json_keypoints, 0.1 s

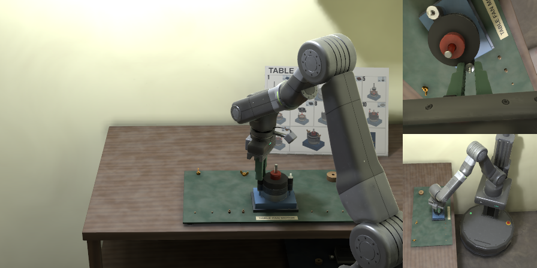R 442 -333 965, 0 0 -100, 9 100 0, 13. Camera 20 1298 1965, 31 -83 -46, -94 -35 0
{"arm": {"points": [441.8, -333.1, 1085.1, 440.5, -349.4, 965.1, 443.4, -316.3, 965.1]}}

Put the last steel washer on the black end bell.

{"arm": {"points": [441.7, -332.9, 1084.4, 440.6, -347.3, 964.4, 443.2, -318.3, 964.5]}}
